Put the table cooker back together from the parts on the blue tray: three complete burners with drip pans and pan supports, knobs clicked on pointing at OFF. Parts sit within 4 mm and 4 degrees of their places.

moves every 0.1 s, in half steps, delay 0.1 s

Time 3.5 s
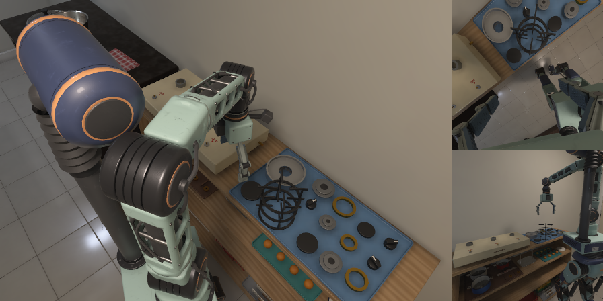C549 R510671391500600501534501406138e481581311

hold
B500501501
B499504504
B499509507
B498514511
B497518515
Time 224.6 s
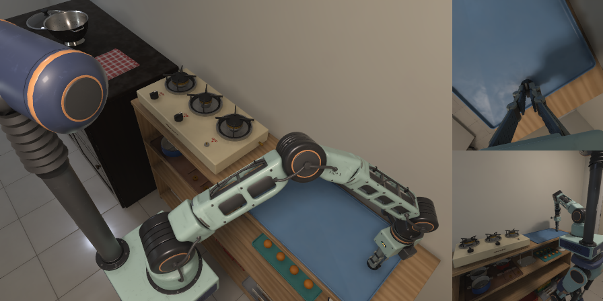C549 R624736345500600500593500536011e546629359

hold
hold
hold
R500488500
R499472503
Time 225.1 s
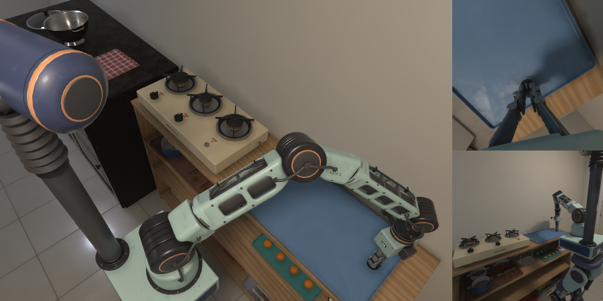C549 R624736345500600500593500536011e546629359

R489454509500502500500
R473444518500508500500e468462516
R453442532500514500500e451450528
R434446544500516500500e438442534
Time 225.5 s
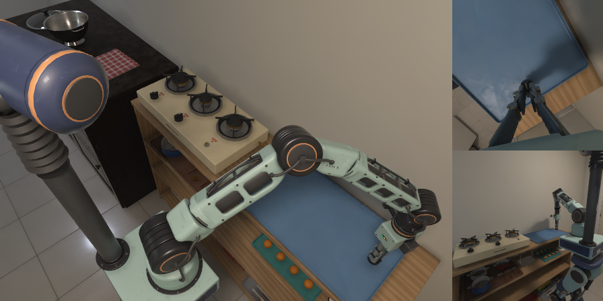C549 R620726348501600500595499532011e538620362

R425454553500518500500
R420462555499520503500
R414468558499522503500
R414472558499522503500
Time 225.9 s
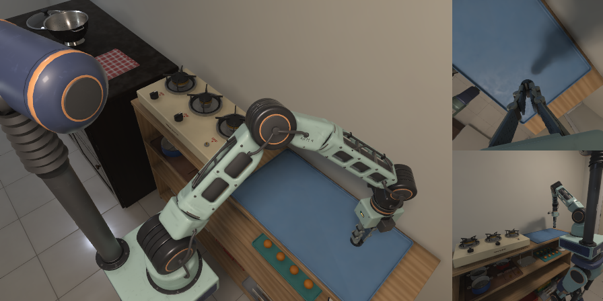C549 R603716360501600500598499518011e521607368

R413474560499522503500e423462523
R415478560501522502500e423466519
R414480558501522502500e424468512
R413482556499524503500
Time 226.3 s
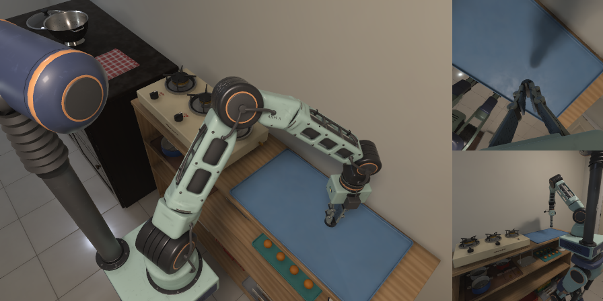C549 R586711371501600500600499504011e508601371

R414488558498524501500
R414494562500524500500
R415496566501524502500
R421498568501524502500e442492506
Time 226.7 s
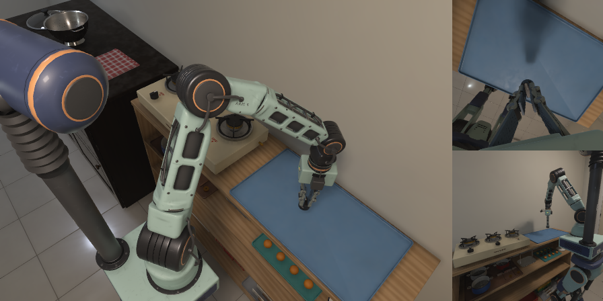C549 R564708386501600500599499483011e489593371

R420502571501524502500e441496511
R417500570501524502500
R419500569500524500500
R422500570500522500500
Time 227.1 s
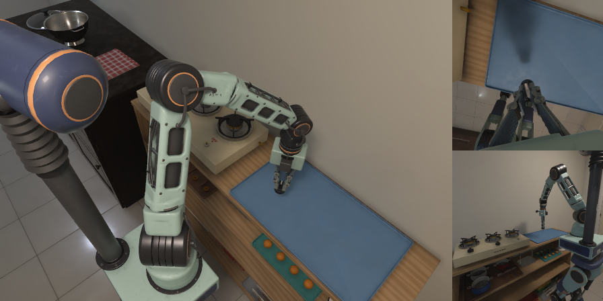C549 R548709399500600500595500467011e479593372

R420500571501524502500
R420498571501524502500e452508510
R420498571501522502500e449510514
R420500571501522502500e451512513
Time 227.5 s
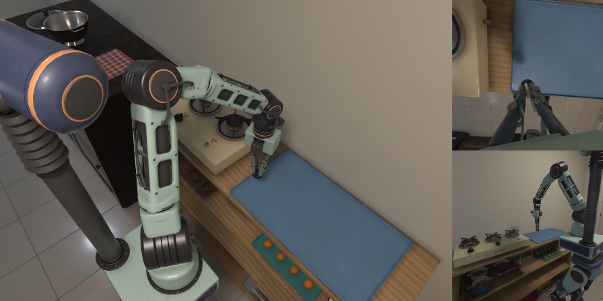C549 R528708416499600499586500449011e465594374

R420500571503522501500e454514514
R420500571503522501500
R420500571502520499500
R422500570500520500500
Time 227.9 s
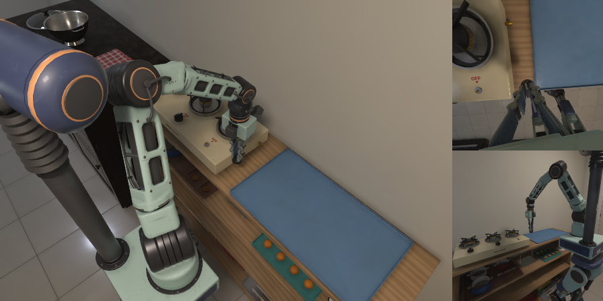C549 R510708431499600500577501436011e454597377

R426500566501518502500
R434502558501516502500e463524516
R450502544503512501500e469522514
R465502529503508501500e482514508
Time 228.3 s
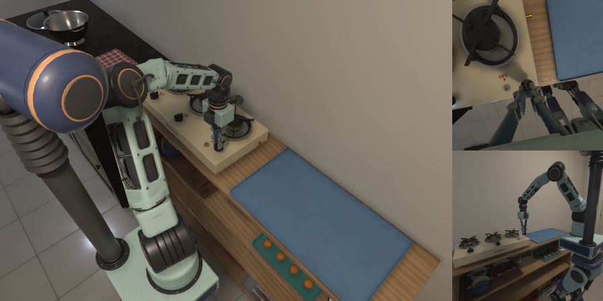C549 R494708445499600500568501426011e446603381

R479502518e493506503
R491502509500502500500
R497502503
hold
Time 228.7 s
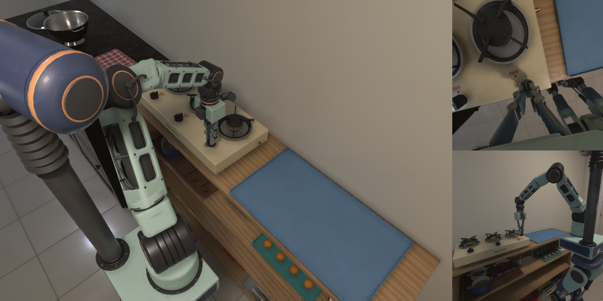C549 R490709448499600500565501424011e445604382

hold
hold
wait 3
R487504515
R475508528
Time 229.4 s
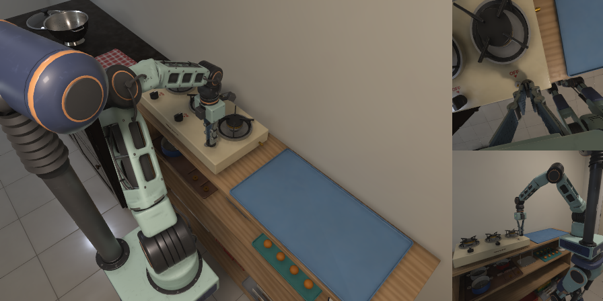C549 R490709448498600500565501424011e445605382

R477510528
R484508518
R492508508
R497508503
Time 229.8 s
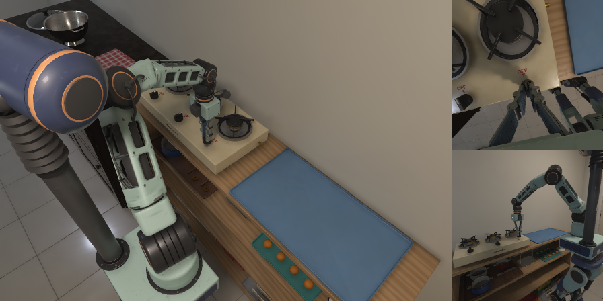C549 R486711453499600500565501424011e443607385

R500508500
R500510500
R500512500
R500514500
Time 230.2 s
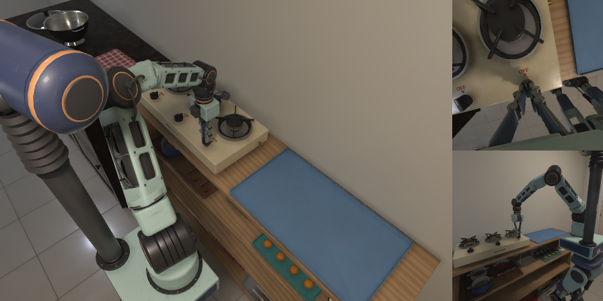C549 R485713454498600500565501424011e443608385

R500516500
R500518500
R500512500
hold
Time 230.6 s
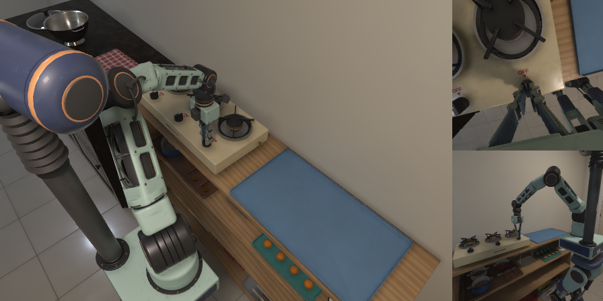C549 R486716454498600500565501424011e444609387

hold
R500512500
R500520500
R500526500
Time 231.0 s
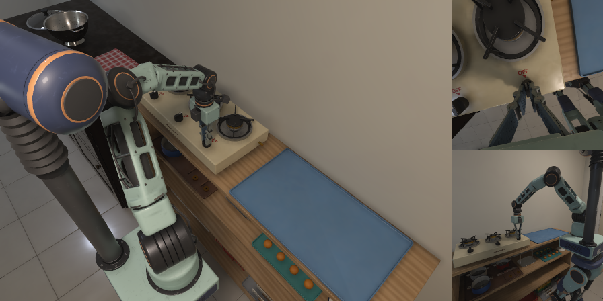C549 R486716454498600501565502424011e444609387

R500532500
R500534500
R500536500
R500538500
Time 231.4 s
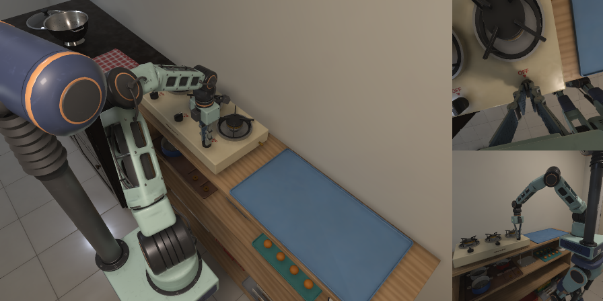C549 R485716454498600501565502424011e444609387

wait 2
R500522500e491508504
R500508500
R500502500
R500498500
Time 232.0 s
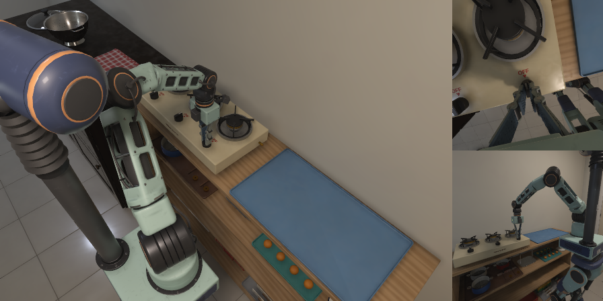C549 R485716454498600500565502424011e443609387

hold
R500496500
hold
hold
R500496500500500500513
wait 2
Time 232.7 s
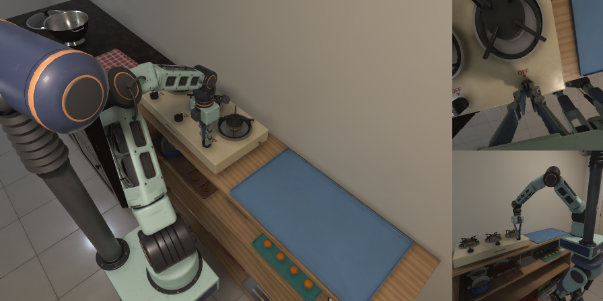C549 R485716454498600501565502424012e443609387

R500502500
R500492500
R500474500
R500454500
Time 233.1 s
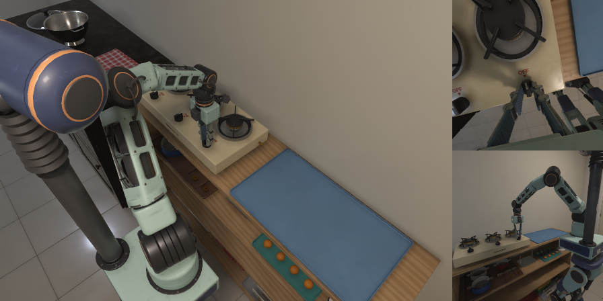C549 R486714454498600500565502424024e444608386

R500440500
R500432500500500500540e501480478
R500428500500500500540e501482478
R500432500500500500540e504484481
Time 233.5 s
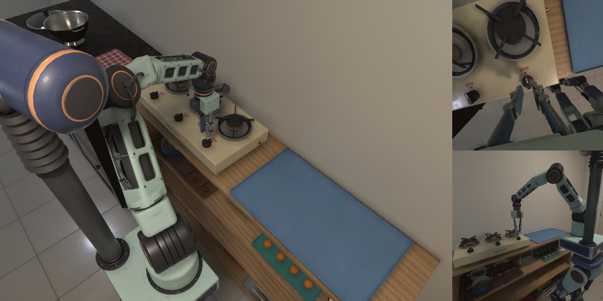C549 R486703454498600501565502424025e444604382

R500434500500500500540
R500444500498500501540
R500458500498500501538
R501474502
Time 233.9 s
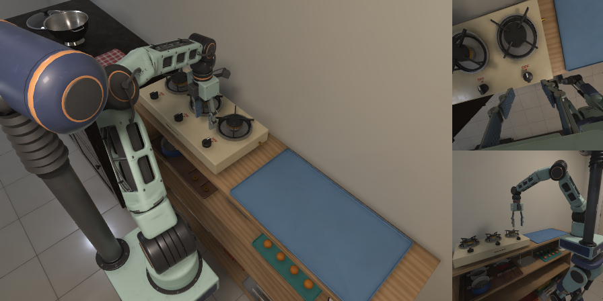C549 R485688454498600501566502424076e446600377

hold
hold
hold
R500500500
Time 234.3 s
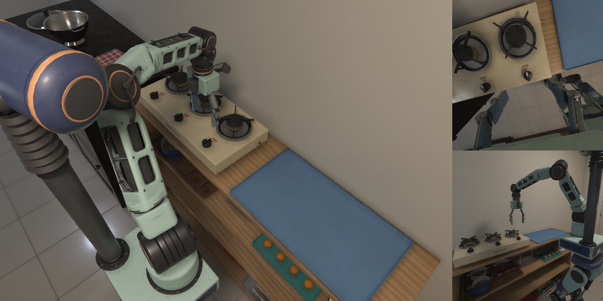C549 R486685454498600500565502424100e446600377

hold
hold
hold
hold
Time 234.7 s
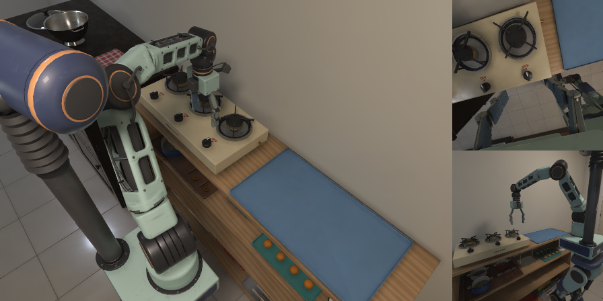C549 R486685454498600500565502424100e446600377

hold
hold
hold
hold
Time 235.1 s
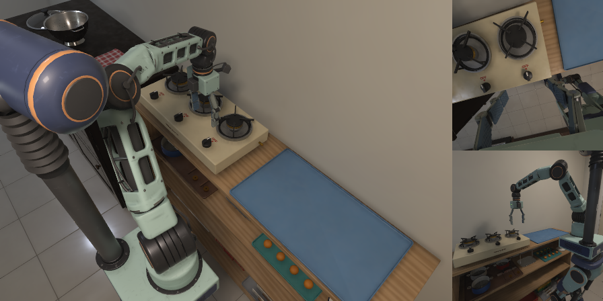C549 R486685454498600500565502424100e446600377

done
